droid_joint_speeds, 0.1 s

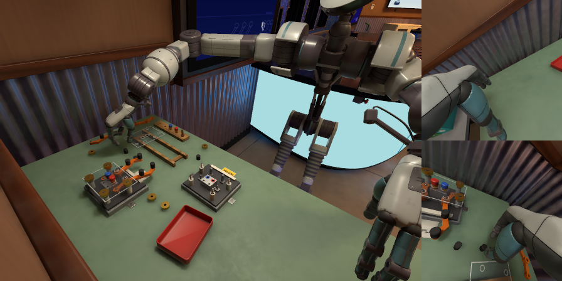R joints 108 78 -98 92 57 -53 58, 728 -641 66, -1 0 -100, 86 -50 -1, 15, tips 21 33 153, 23 83 155, 9 54 92. L joints 84 40 -42 102 46 -93 39, 811 220 241, 0 -1 -100, -100 0 0, 119, tips 21 14 152, 30 -130 154, 6 -130 154. Torso joints 482. Base. Camera 1167 80 600, -70 -43 -56, -55 84 4

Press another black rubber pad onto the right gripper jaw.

[0.00, 0.00, 0.00, 0.01, -0.01, -0.01, 0.01, 0.87, 0.000, 0.000, 0.000, 0.000, 0.000, 0.000, 0.000, 0.000, 0.000, 0.00, 0.01, 0.00, 0.00, 0.00, 0.01, 0.00, 0.00, 0.000, 0.000, 0.000, 0.000, 0.000, 0.000, 0.000, 0.000, 0.000, 0.000, 0.000, 0.000, 0.00]
